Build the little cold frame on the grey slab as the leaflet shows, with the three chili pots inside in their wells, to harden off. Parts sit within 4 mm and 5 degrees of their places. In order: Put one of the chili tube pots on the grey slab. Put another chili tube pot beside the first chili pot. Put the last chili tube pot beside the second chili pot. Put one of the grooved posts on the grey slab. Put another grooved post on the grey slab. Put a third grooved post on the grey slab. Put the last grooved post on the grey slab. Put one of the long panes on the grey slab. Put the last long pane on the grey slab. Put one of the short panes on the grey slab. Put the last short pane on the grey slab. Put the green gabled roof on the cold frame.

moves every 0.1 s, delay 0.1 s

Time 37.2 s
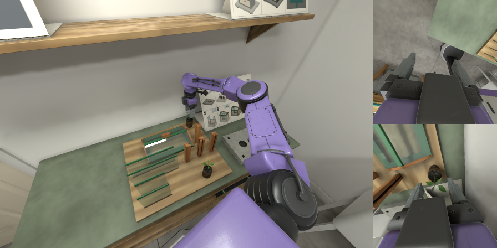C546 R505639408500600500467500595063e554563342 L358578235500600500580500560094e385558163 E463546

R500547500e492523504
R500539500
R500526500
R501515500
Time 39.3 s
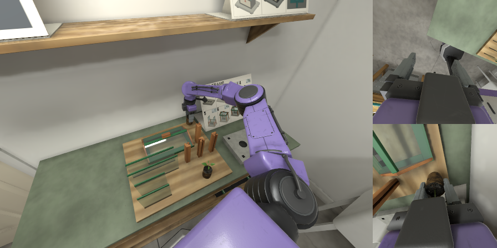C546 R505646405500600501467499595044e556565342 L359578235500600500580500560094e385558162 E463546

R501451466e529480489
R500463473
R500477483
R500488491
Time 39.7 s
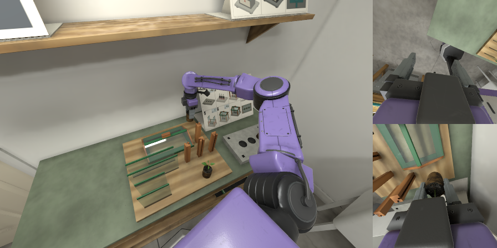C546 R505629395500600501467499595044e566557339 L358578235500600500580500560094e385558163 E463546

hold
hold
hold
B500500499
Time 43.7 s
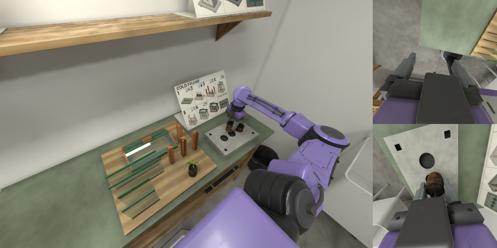C546 R568645386499600500448499586044e605584312 L358578235500600500580500560094e385558163 E463546

R511517499
R504510500
hold
hold
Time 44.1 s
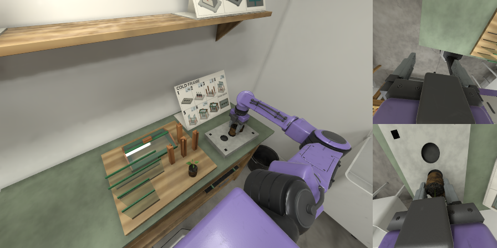C546 R572650386500600500447500585044e606586309 L359578235500600500580500560094e385558163 E463546

hold
R500500500
R500502500
R499504501
R499506501
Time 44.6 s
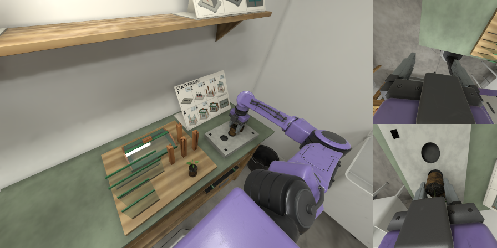C546 R572650386500600500447500585044e606586309 L358578235500600500580500560094e385558163 E463546

R499507500
R500508500
R500508500
R500507500
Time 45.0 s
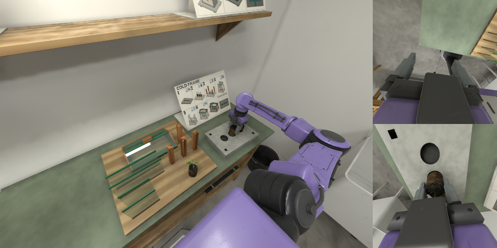C546 R572652386500600500447500585044e606586310 L358578235500600500580500560094e385558163 E463546

R500507500
R500507500
R500508500
R500508500
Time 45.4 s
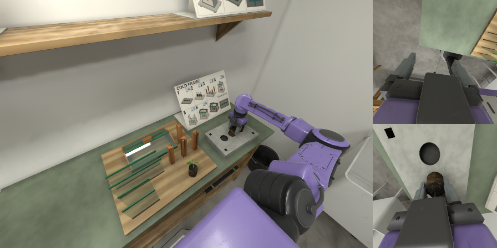C546 R572655386500600500447500585044e606586310 L358578235500600500580500560094e385558163 E463546

R500508500
R500507499
R500506500
hold
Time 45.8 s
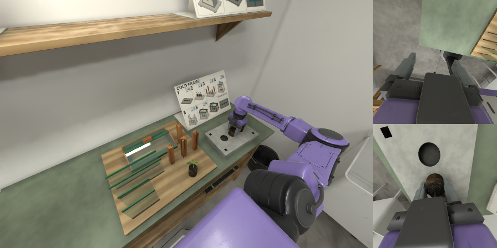C546 R572657386500600500447500585044e605585311 L358578235500600500580500560094e385558163 E463546

hold
hold
hold
R500502500500500500516
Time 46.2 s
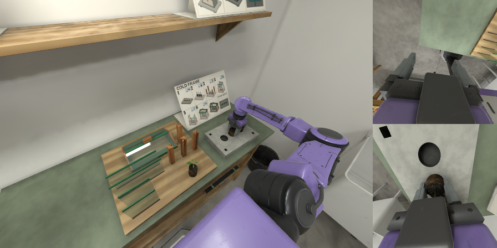C546 R572658386500600500447500585044e605585311 L359578235500600500580500560094e385558163 E463546

hold
hold
hold
hold
hold
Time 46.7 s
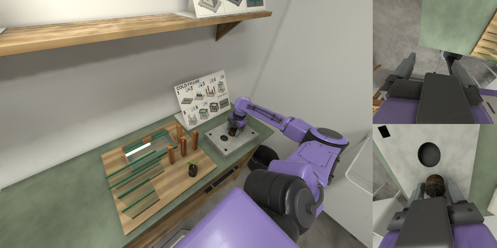C546 R572658386500600500447500585060e605585311 L358578235500600500580500560094e385557163 E463546

R500488500
R500476500
R500461500
R499451498
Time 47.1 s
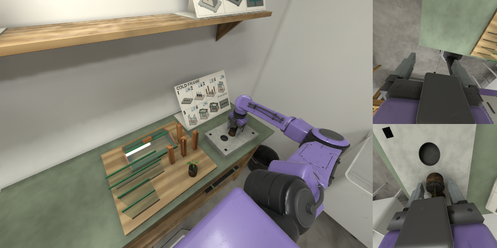C546 R572654386500600500447500585060e606586310 L358578235500600500580500560094e385557163 E463546

R494444494500503500500
R486445487500507499500
R475458475500513498500
R465475465500518497500
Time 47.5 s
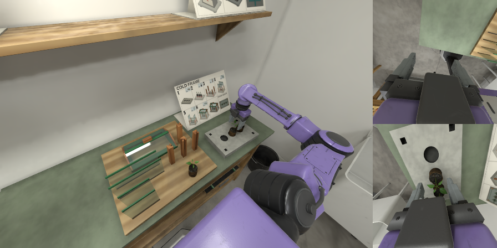C546 R570638384500600501451499587060e607586308 L358578235500600500580500560094e385557163 E463546

R458488458500521497500
R454495454500523497500
R452498453500523497500
R452499452500524498503
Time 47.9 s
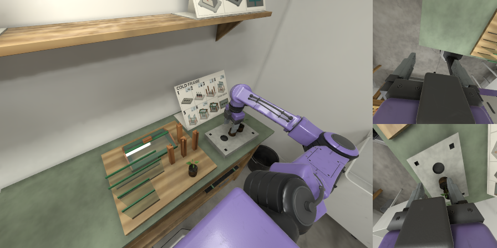C546 R557633371504600501471500596060e608586306 L358578235500600500580500560094e385557163 E463546

R452499452500524498500
R452499452500524497500
R452499451499524497500
R451499451499524497500
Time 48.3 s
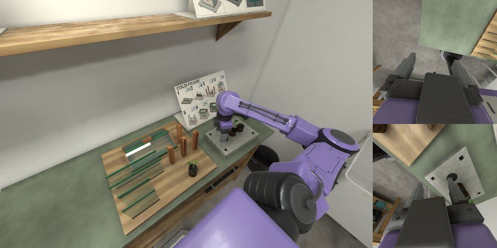C546 R542633357507600501496499600063e607583308 L358578235500600500580500560094e385557163 E463546

R452499451499524498500
R452499451499524498500
R452499451498524498500
R452499451498524497500
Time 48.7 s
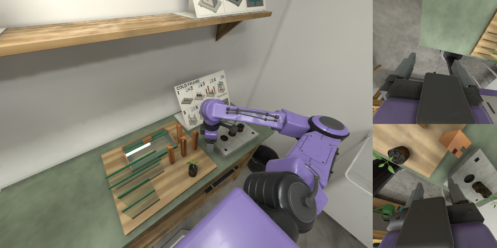C546 R527632342510600499522499598063e602577316 L359578235500600500580500560094e385557163 E463546

R454499452498523497500
R457500455498522498500
R466505464498517499500
R476509474498512499500
